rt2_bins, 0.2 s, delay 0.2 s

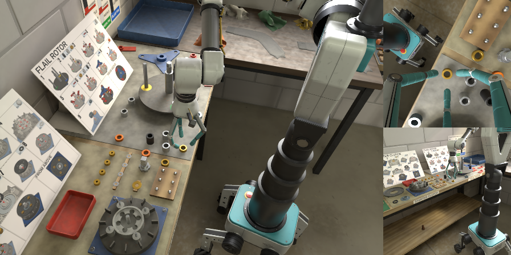R 367 136 851, 0 0 -100, 99 17 0, 44, tips 0 -28 199, 25 14 200, -25 14 199. Base. Camera 106 740 1624, 25 -64 -73, -91 -41 5

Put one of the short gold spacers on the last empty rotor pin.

0 128 128 117 128 128 128 190 128 128 128 128 128 128 128 128 128 128 128 128
